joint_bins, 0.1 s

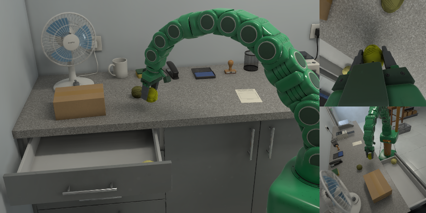R joints -9 14 4 17 -7 19 4, 807 53 990, 26 1 -96, 4 -100 0, 54. Camera -233 1212 1716, 57 -68 -45, -77 -63 -3

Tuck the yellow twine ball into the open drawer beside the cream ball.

126 128 127 128 130 129 133 134
